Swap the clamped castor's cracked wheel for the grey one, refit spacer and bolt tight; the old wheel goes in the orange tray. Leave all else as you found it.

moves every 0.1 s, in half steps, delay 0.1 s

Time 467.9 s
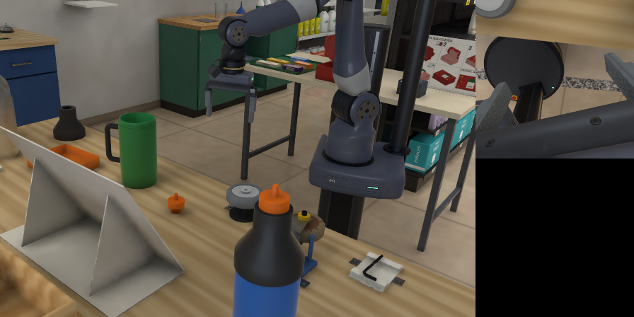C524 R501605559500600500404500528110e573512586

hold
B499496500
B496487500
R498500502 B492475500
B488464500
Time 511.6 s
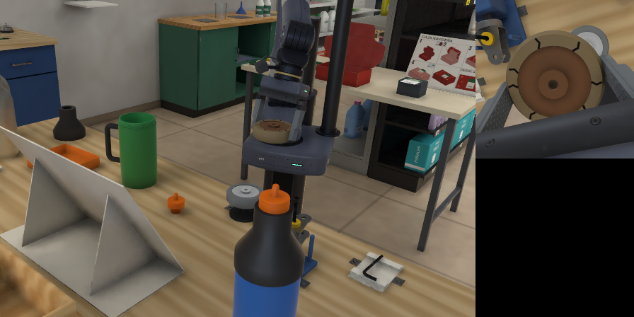C524 R524598517481595476423501563099e542511610

R392498547
R390498547
R390498549
R388498550
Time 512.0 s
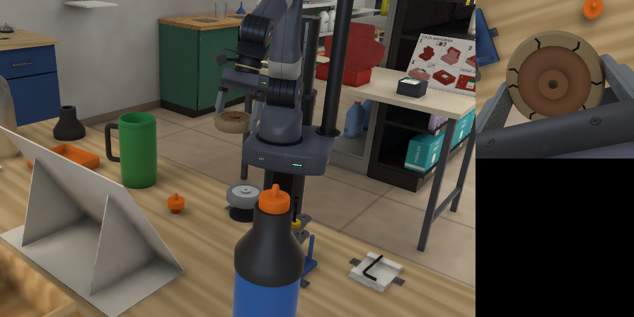C524 R500598527481595476423501563099e539510615

R390498547
R390500547
R390500547
R390498547
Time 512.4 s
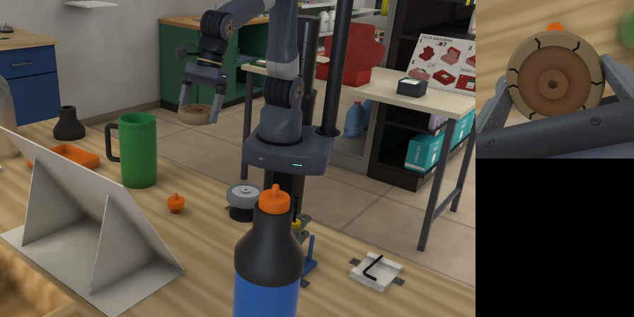C524 R476598538481595476423501563099e534511616

R390498549
R390500549
R392498547
R390498547
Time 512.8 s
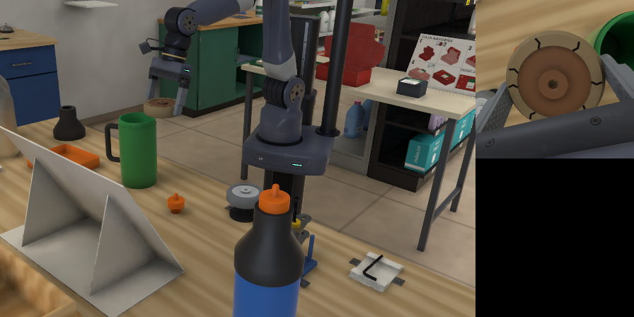C524 R453598549481595476423501564099e525513614

R390498547
R390498549500502502500
R392498549
R394500547
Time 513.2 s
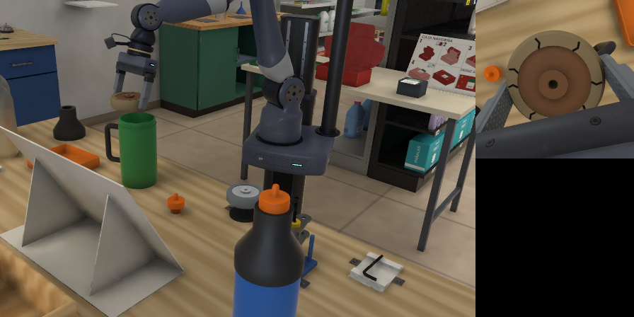C524 R428598559481595476423500564099e511517612

R394502547
R394512547
R398528545
R406548543
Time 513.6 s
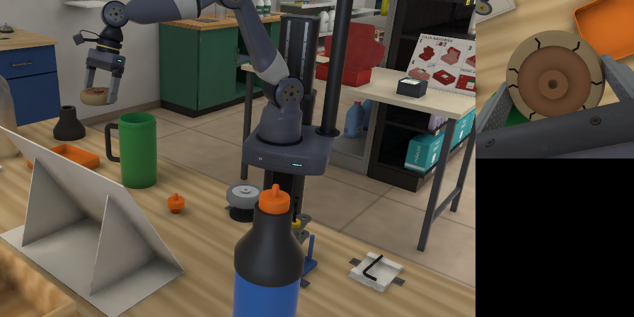C524 R405599570481595476423500564099e495526612

R416568538
R431584531
R445596525
R453602520
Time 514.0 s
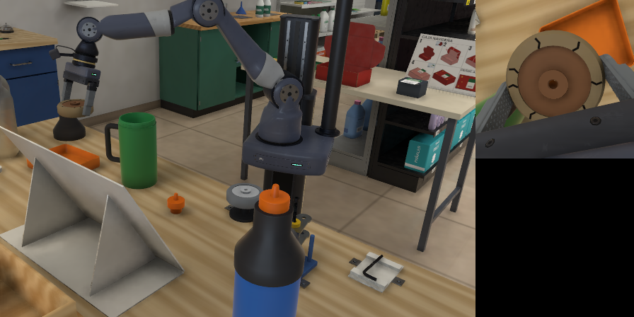C524 R386614578481595476423500564099e478540613

R457606518
R463594518
R471576513
R482548507
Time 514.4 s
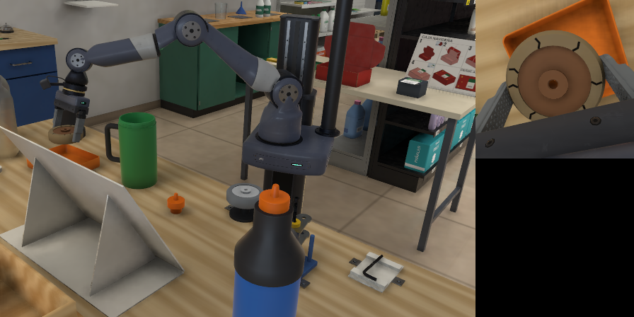C524 R376636583481595476423500564099e467554613

R494520504
hold
hold
hold
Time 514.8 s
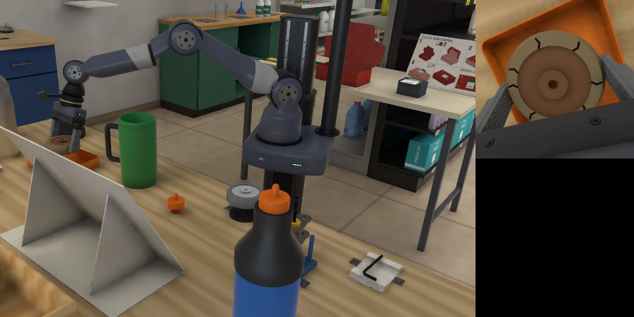C524 R374643584480595476423500564099e464559614

R502496500
R502500500
R500516498
R498536496
R498548496
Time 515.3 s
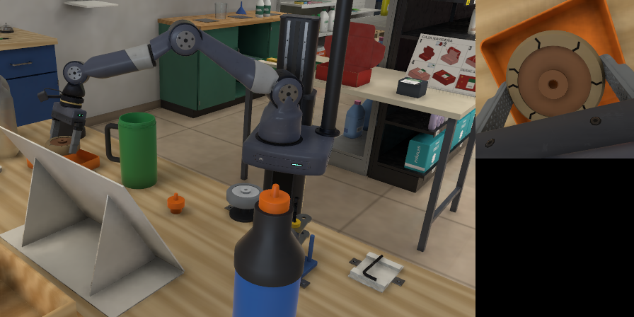C524 R373645584480595476423500564099e464560613

R498548498
R500538500
R502522500
R502508500
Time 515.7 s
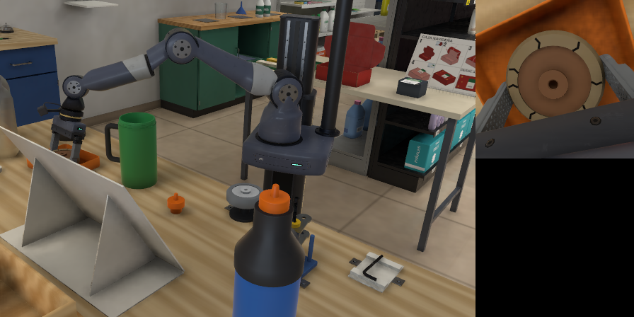C524 R373655583480595476423500564099e461566613

hold
hold
R502502500500500500511
hold
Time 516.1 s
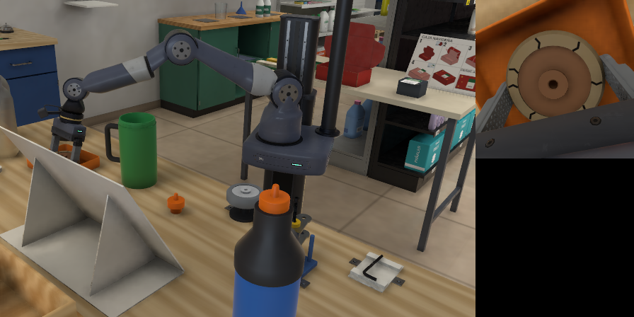C524 R373656583480595476423500564099e461567613

hold
hold
R502486500
R502470500
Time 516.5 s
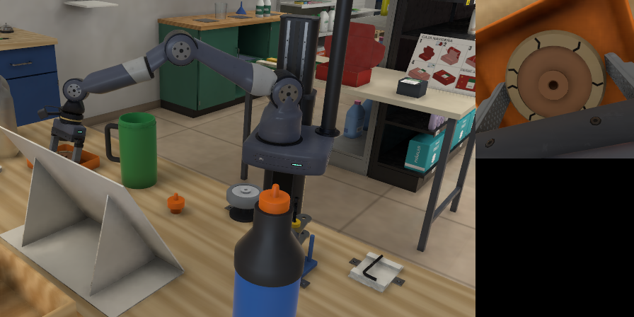C524 R373656583480595476423500564110e461567613

R504454500
R506442500
R518432491
R535424476
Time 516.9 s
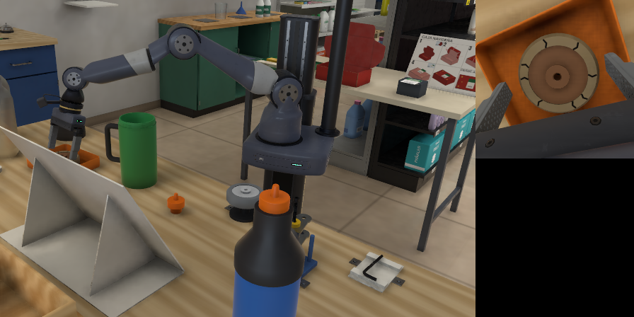C524 R373646583480595476423500564110e463563613

R548416464
R558410457
R562408457
R564406457
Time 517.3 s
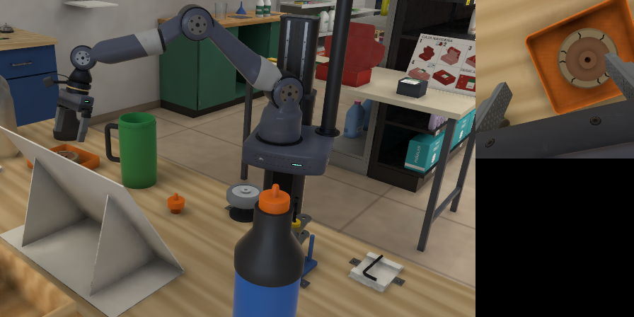C524 R384628575480595476423500564110e472548610

R564406455
R564406455
R568416455
R580424452
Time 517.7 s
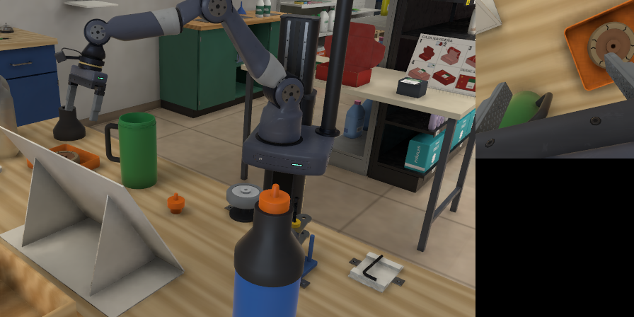C524 R397608565480595476424500564110e485534608

R590442454
R598458453
R604474453
R610486455
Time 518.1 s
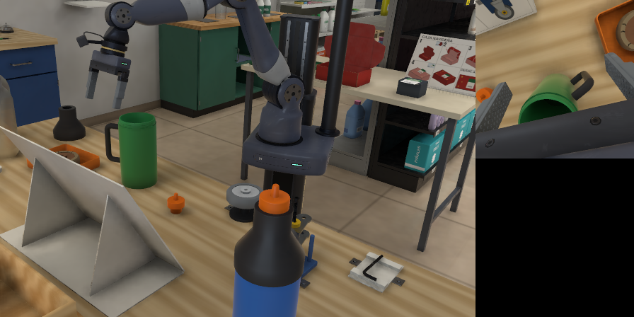C524 R417596554480595476423500564110e500524607

R612494456
R610496457
R610496457500498498500
R610496457
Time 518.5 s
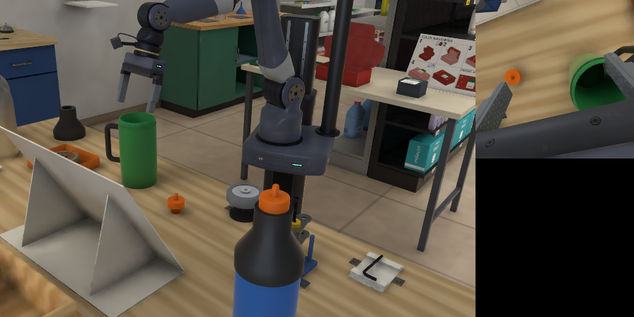C524 R441595544480595476423500564110e515516608

R612500456
R610504459
R608514463
R606530467
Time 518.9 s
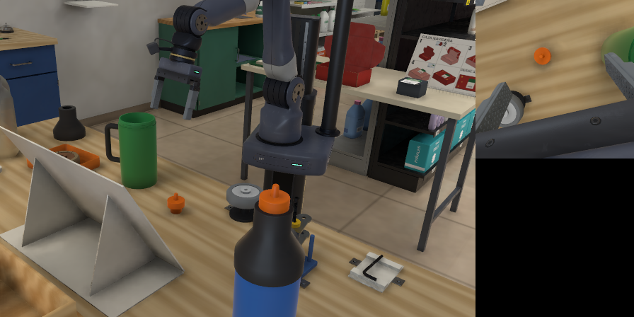C524 R465596534480595476423500564110e527513610

R603548471
R595564477
R585576486
R582584490
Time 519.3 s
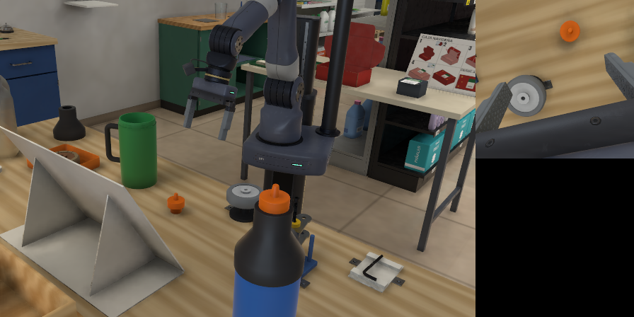C524 R487607528480595476423500564110e533512609

R580586490
R580588490
R574582490
R564570493
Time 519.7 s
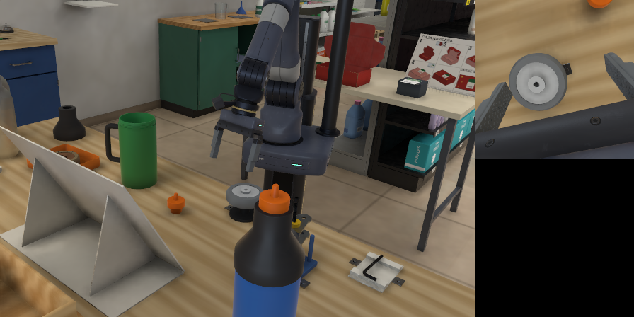C524 R504627526480595476423500564110e535514602

R550552496
R532534498
R516518499
R506508500
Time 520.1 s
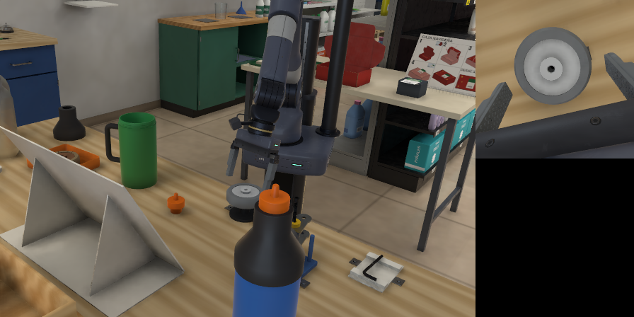C524 R514637525480595476423500564110e537517594

R504502500
hold
hold
hold
R496516496
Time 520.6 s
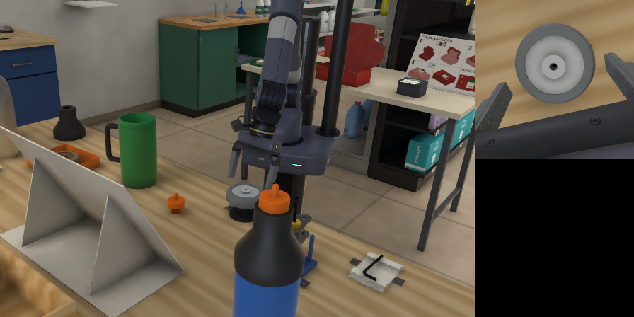C524 R515638524481595476423500563110e537517593

R492534492
R490542491
R492538490
R494522494
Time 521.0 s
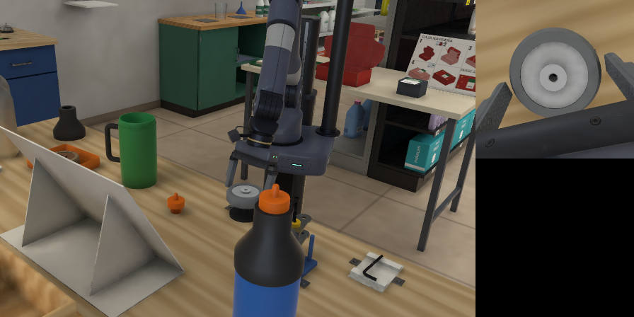C524 R513645523481595476423500563110e535520587

hold
hold
R500498502
hold
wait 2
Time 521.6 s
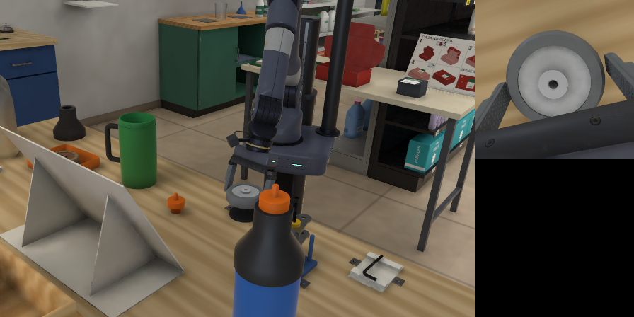C524 R513647522481595476423500563110e534522584

R500500500
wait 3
R500498502500500500460
R500498502500500500460
R500500502500500500460
R500500500500500500460
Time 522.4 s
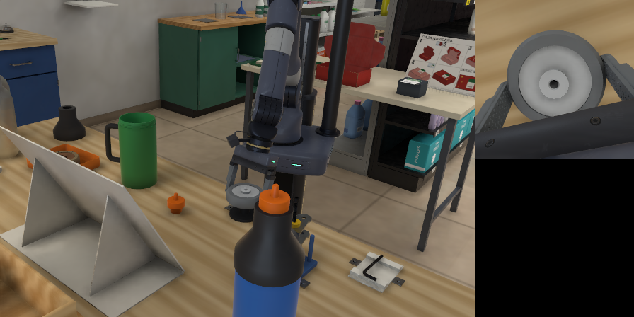C524 R513647522481595476423500563100e534522584

R500500500500500500490
R500500502500500500490
R498492502500500500490
R500478502
R500470500
